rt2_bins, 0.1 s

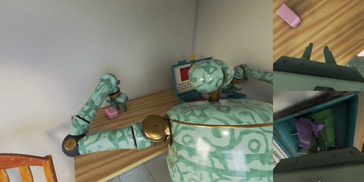R 654 -390 59, 26 12 -96, -88 -39 -29, 7. L 398 395 153, 34 -16 -93, -42 -91 0, 38. Base. Camera -260 296 544, 92 1 -40, -2 -100 -8

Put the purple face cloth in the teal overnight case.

0 124 127 125 126 130 129 241 128 128 128 128 128 128 166 128 128 128
